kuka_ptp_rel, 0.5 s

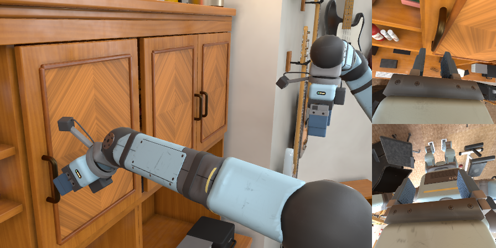R joints 140 14 -88 95 -40 98 -94, 352 27 1659, 0 0 -100, 0 -100 0, 94. L joints -43 141 44 78 -86 38 -140, 806 390 1569, 82 0 -57, 0 -100 0, 36. Torso joints 530. Camera 279 919 1896, 42 -87 -27, -90 -43 1

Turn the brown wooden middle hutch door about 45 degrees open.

R: PTP_REL {A1 0.13, A2 0.00, A3 0.09, A4 0.13, A5 0.08, A6 -0.03, A7 0.17}
L: PTP_REL {A1 -4.41, A2 2.85, A3 1.62, A4 -7.15, A5 3.47, A6 -1.18, A7 -4.23}
L: GRIP(26.0)
